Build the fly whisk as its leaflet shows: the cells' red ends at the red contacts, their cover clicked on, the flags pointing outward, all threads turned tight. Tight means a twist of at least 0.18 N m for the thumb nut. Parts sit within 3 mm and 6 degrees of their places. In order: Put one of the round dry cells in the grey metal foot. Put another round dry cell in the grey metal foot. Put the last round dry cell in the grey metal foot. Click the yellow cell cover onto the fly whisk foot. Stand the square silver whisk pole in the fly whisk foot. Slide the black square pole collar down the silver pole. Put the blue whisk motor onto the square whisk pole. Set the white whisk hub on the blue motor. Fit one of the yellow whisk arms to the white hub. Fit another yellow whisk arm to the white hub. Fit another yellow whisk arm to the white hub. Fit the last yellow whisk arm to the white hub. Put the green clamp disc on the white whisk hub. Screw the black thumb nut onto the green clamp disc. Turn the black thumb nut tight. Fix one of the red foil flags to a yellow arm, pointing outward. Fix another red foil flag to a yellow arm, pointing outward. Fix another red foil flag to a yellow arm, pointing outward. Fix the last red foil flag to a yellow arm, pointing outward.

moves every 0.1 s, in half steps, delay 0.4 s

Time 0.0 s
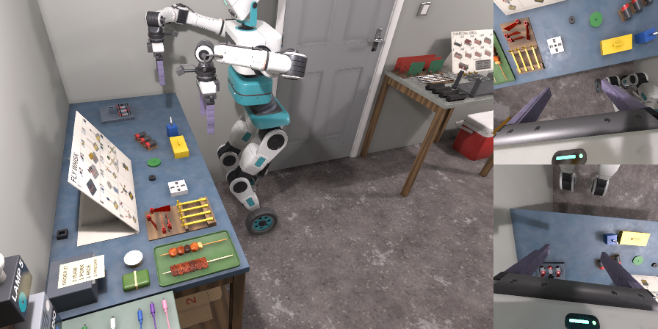C537 R405661625500600500528500404128e419604698 L470657518500600500472500596128e544600524

hold
R500494500 L500494500
R500482500e500482500 L500482500e500482500
R500466500e500464500 L500466500e500464500
R500454500e500456500 L500454500e500454500
R500448500e500454498 L500448500e500452502
R500452500e502454498 L500452500e500454502
R500462500e500460500 L500462500e500462500
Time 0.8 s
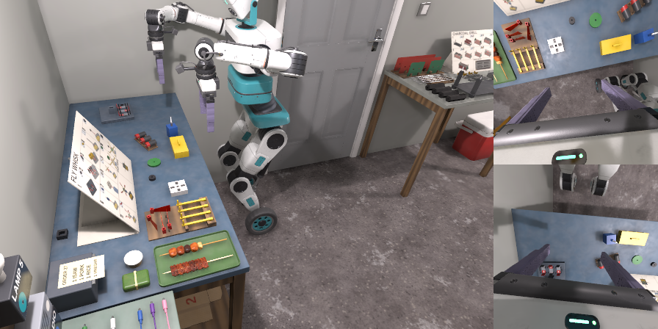C537 R405656625500600500528500404128e419600698 L470652518500600500472500596128e544596524

R500466500e498464500 L500466500e500464498
R500472500e498466502 L500474500e501468496
L500488500
hold
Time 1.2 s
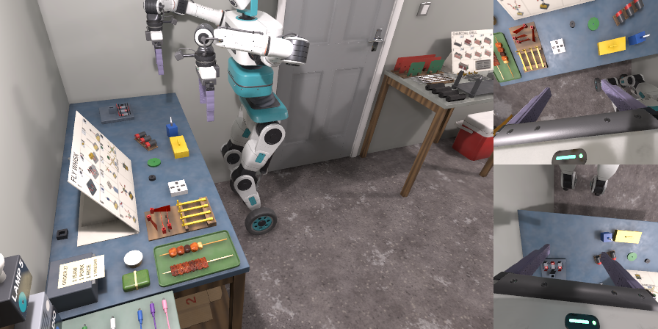C537 R405646625500600500528500404128e419590698 L470642518500600500472500596128e544586524

hold
hold
hold
B500500501
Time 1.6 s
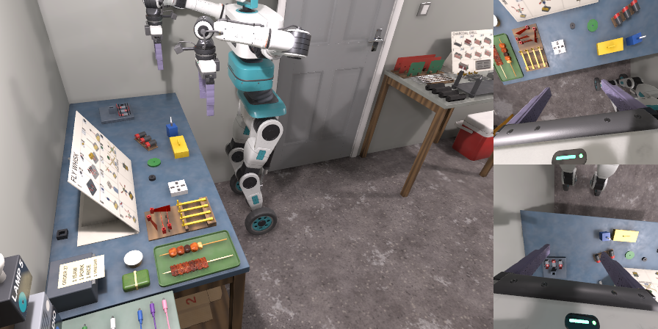C537 R405643625500600500528500404128e418586698 L470639518500600500472500596128e544582524

B500500507
B500500519
B500500534
R503500496 L502500498 B500500546
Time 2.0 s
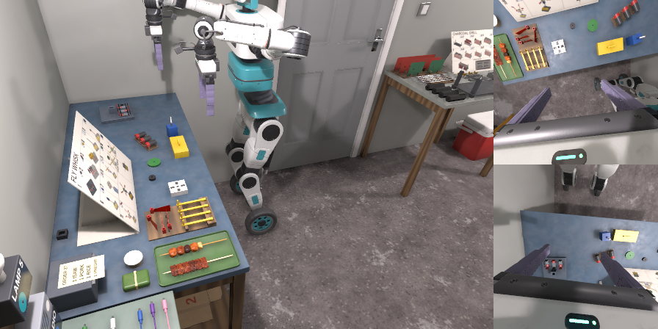C537 R405643625500600500528500404128e418586698 L470639518500600500472500596128e544582524

B500500556
R500500498 L502500498 B500500564
B500500570
L502500500 B500500572
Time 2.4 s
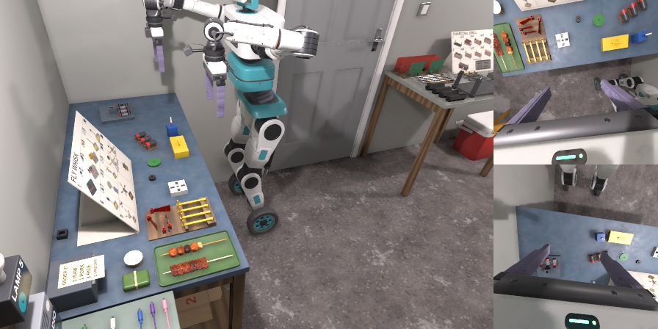C537 R409643614500600500537500407128e415586688 L483638514500600500463500593128e557582527

B500500571
B500500568
B500500562
B500500554
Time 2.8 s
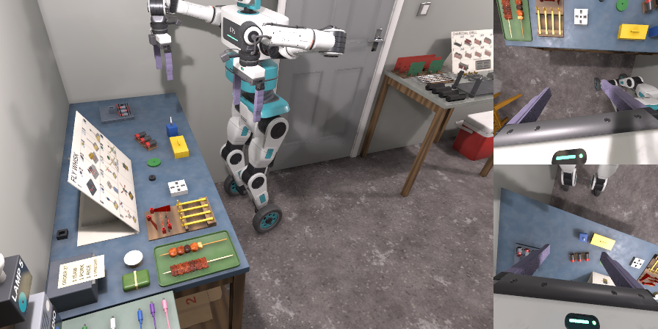C537 R420643591500600500556500417128e411586665 L514639509500600500444500583128e583582537

B500500543
B500500530
R498500502 L498500500 B500500516
L496500499 B504500505
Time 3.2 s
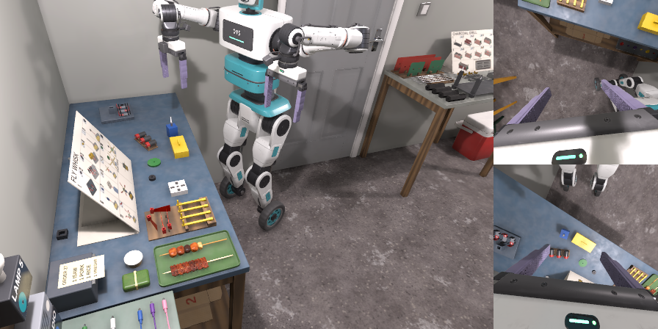C537 R434643573500600500571500429128e411586643 L543639511500600500429500571128e605583551

R498500502 B515500500
B529500499
B537500500
B534500501
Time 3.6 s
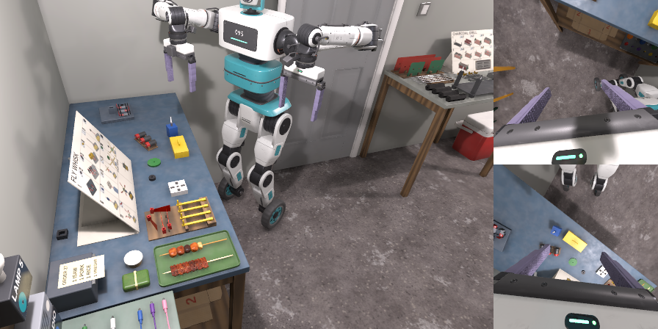C537 R439642568500600500575500434128e412586637 L551639512500600500425500566128e611582556

B520500501
L503496505 B505500503
B498500510
B497500521
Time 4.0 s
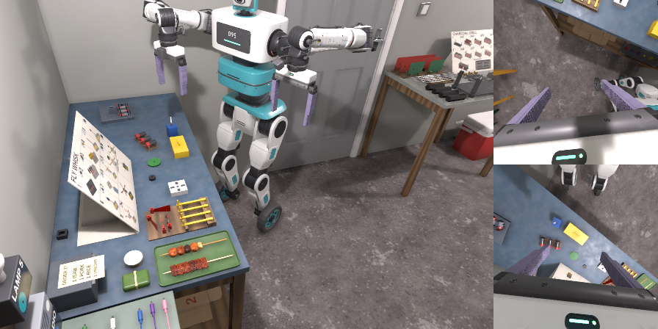C537 R429643557500600500575500433128e402586627 L541639501500600500425500566128e601582546

L500502498 B499500531
R501500496 B500500540
L502500500 B501500549
B500500557
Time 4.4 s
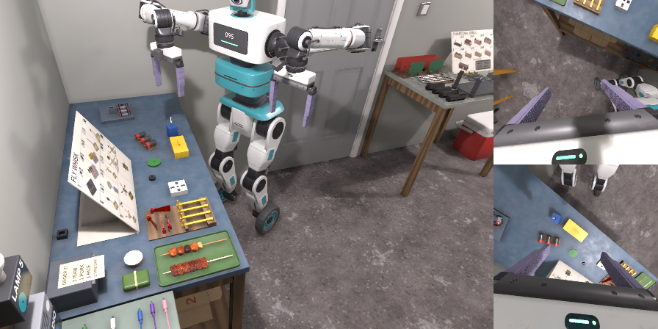C537 R431642555500600500576500435128e401586624 L544638501500600500424500565128e602582546

L502500500 B500500564
B500500570
B500500574
B500500576
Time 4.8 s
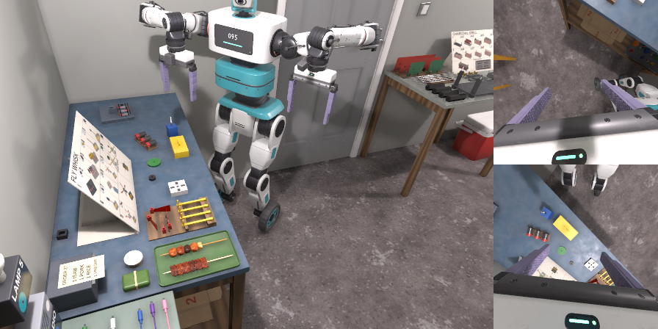C537 R444642545500600500584500446128e405586611 L563638507500600500416500554128e613582558

R502500500 B500500577
B500500578
R500500500 L502500502 B500500577
B500500574
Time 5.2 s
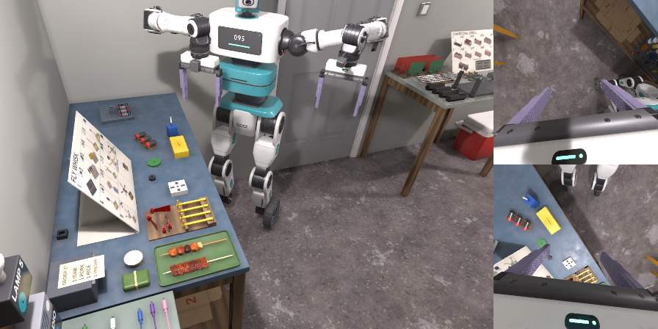C537 R470642531500600500595500468128e418586584 L595639524500600500405500531128e633582589

B500500569
B500500564
L498500498 B500500558
B500500550
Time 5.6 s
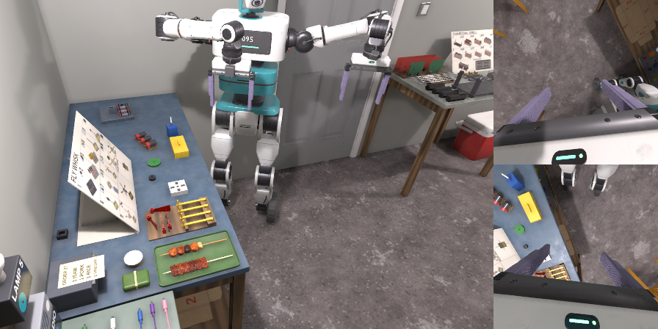C537 R498642525500600500600500492128e435586564 L621639548500600500400500508128e643583619

R498500500 B500500542
B500500533
L498498500 B500500523
B500500512
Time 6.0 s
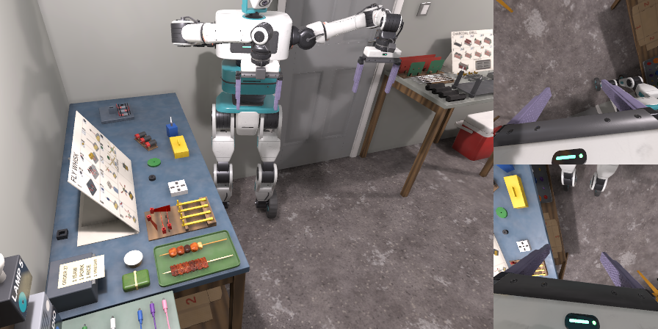C537 R520642525500600500600500510128e451586551 L637639569500600500401500490128e645582643

R498500500 L498500498
hold
hold
R500500500
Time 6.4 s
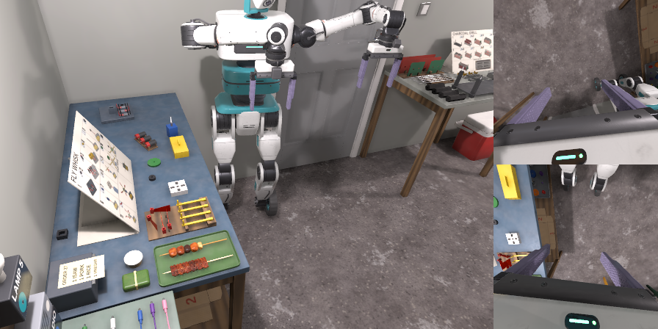C537 R529642526500600500598500517128e458586547 L642638579500600500402500482128e645582653

hold
hold
R472506512500508500460
R441514523502516500460
R416520529502522500460
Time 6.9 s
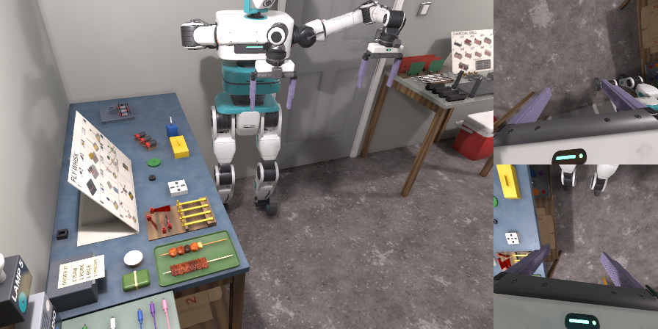C537 R529642526500600500598500517128e457586547 L642638579500600500402500482128e645582653

R405522535504526501460
R400524538504528501460
R400524538504528501460
R398524538504528501460
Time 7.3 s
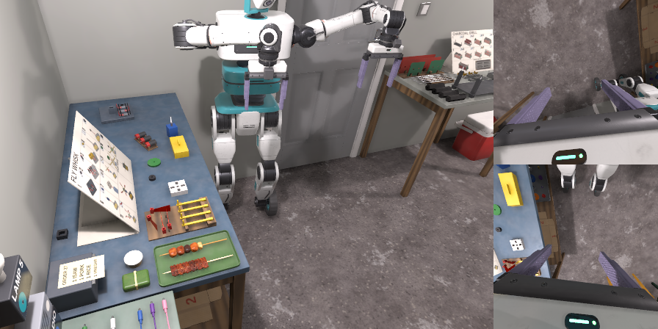C537 R517645530500600500600500507098e445587547 L642638579500600500402500482128e645582653

R398524538504528501476e401514544
R398524538506528501500e404514553
R400522538506528501500e405522561
R402522540504528501500e409524570
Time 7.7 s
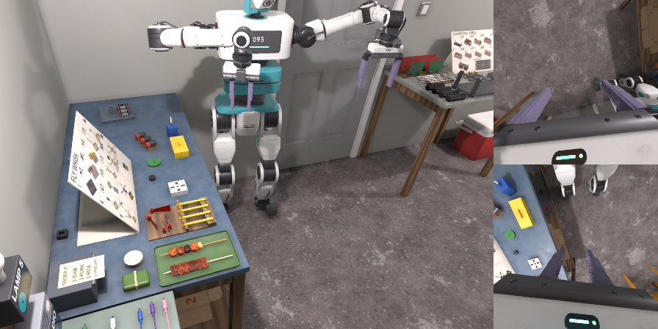C537 R495651538501600502599499485033e422591553 L642639579500600500402500482128e645582653

R402524542504528501500e414524581
R403524545504528501500
R403524545504528501500
R403524545504528499500
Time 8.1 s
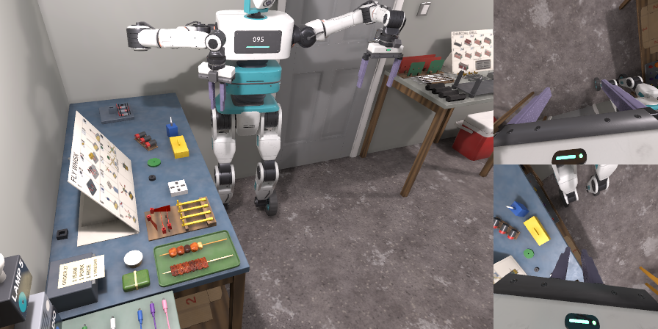C537 R473656546502600505593499464028e400596566 L642639579500600500402500482128e645582653

R405524547502528498500
R405524549502528500500
R405524547504528501500
R407524547504528499500
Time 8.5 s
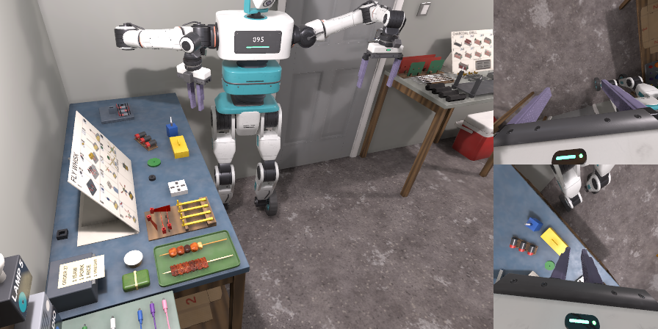C537 R451661556505600506584499445028e383603589 L642638579500600500402500482128e645582653

R407524549502528500500e497532629
R406522553502528500500e510530625
R408522554502530498500e521526617
R410524554502530498500e529508606
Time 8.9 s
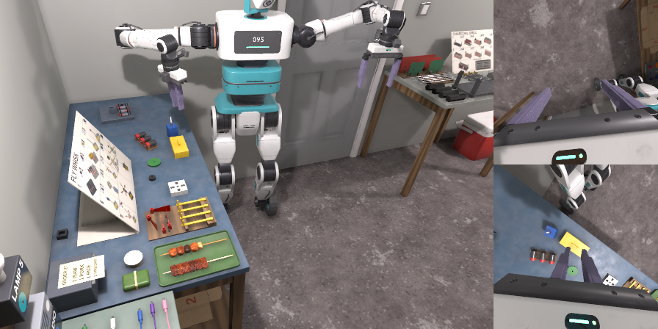C537 R433666565507599507572499430028e377609610 L642638579500600500402500482128e645582653

R410526554502528500500e533492597
R410524556502528500500e536494587
R410524556502528498500e536500575
R412524556502528498500e534502562
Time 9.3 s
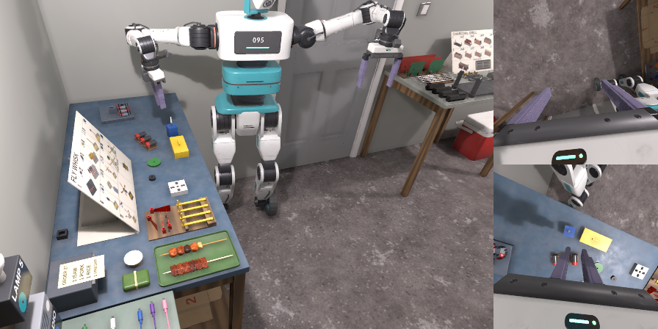C537 R410672578511599506552499414028e380616645 L642638579500600500402500482128e644582653

R412524556502528500500e531506548
R411522558502528500500e526506537
R413524559500528498500e523506530
R415524561500528498500e520504526
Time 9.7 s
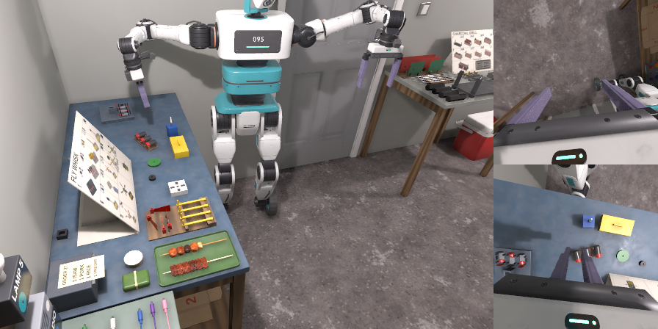C537 R390677590514599504532500405028e388615662 L642639579500600500402500482128e645582653

R416524563500528500500e515500519
R416524563502528500500e509504510
R416524563502528498500e504506503
R416524563500526498500e495506493
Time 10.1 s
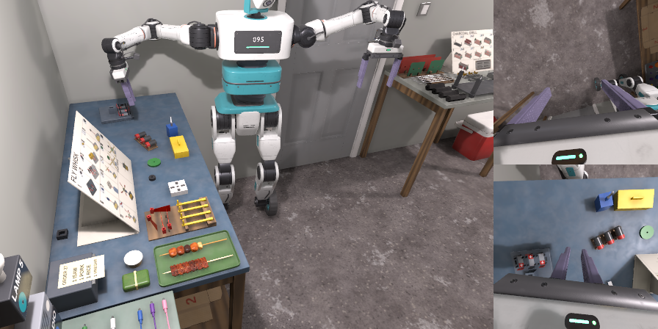C537 R370683603517599501511499401028e393616669 L642638579500600500402500482128e645582653

R416524563500526500500e492508488
R419524561500528500500
R421526558500526500500
R429530549500522500500
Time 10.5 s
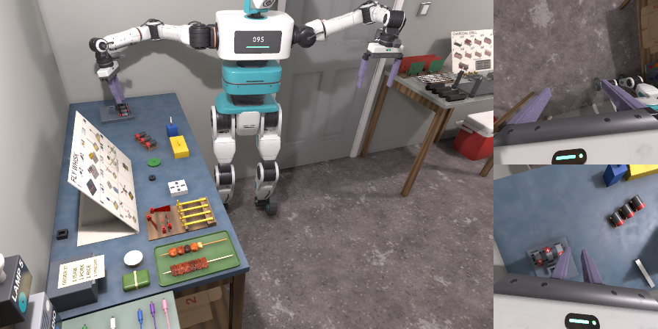C537 R351688618519598498489500401028e394618670 L642638579500600500402500482128e645582653

R443536539500518500500
R462540524500512500500
R480540509502506502500
R492526501502502502500
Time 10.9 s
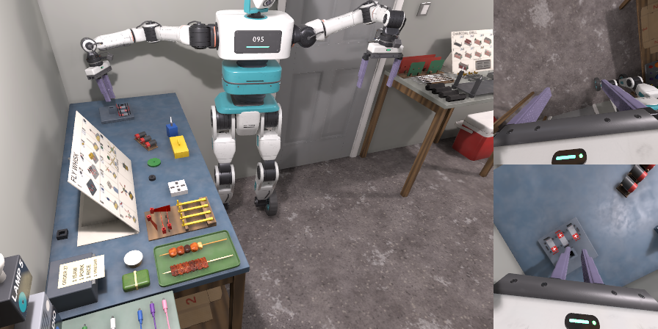C537 R334694631520598494470500405028e390619664 L642638579500600500402500482128e645582653

hold
hold
hold
hold
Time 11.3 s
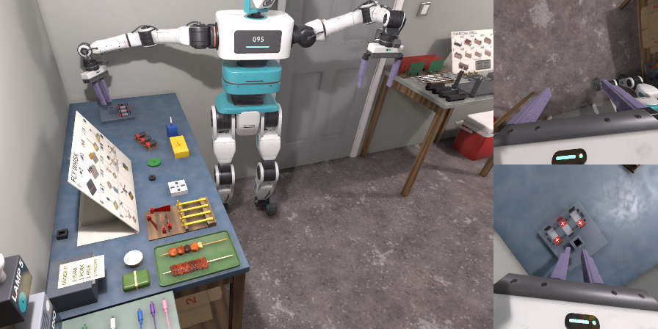C537 R329702634520598493464500407028e387622659 L642638579500600500402500482128e645582653

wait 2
R500514498
R500530498
R498536498
R500532500
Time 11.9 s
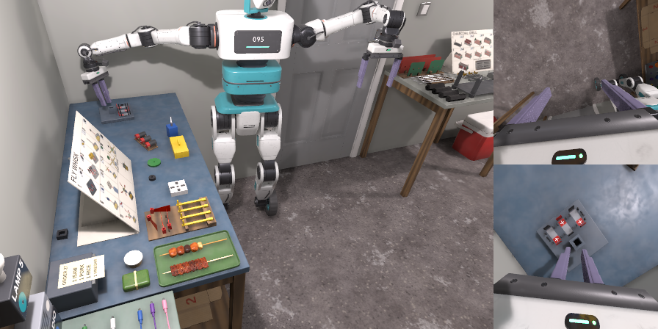C537 R329702634520598493464500407028e387622659 L642638579500600500402500482128e645582653

R500524500
R500514500
R500506500e500510498
hold
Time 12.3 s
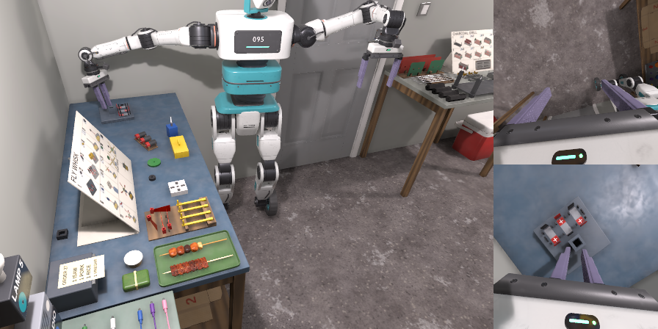C537 R329708634520598493464500407028e387626657 L642638579500600500402500482128e645582653

hold
hold
R505500495
R510500488
